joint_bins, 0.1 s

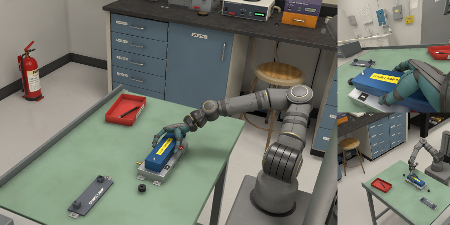R joints -81 -66 -96 123 -11 26 -5, 456 -9 57, 1 80 -59, 100 -1 0, 68, tips 12 -1 104, 17 79 106, 3 79 105. Torso joints 467. Base. Camera 43 1015 842, 32 -80 -50, -92 -40 5

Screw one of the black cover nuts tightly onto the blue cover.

128 129 129 128 128 129 129 219 128 128 128 128 128 128 128 128 128 128 128 128 128
